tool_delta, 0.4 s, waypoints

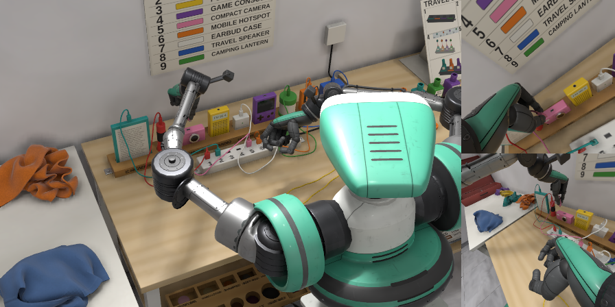R 128 1159 1274, -28 68 -68, -83 18 52, 10, tips 17 29 106, 18 65 108, 7 43 74, -10 40 66, -21 39 60. L -113 1166 1458, 0 100 3, 39 3 -92, 0, tips 14 -36 125, 16 -54 126, 6 -45 63, -10 -43 56, -22 -41 51. Base. Camera 1324, 0 67 74, 100 -1 0

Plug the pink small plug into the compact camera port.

R518501510493479480501t500500500m500500500r500500499l500500499 L498474527501499500500t502489496i502510497m500500501r500500500l501500500 B500500500
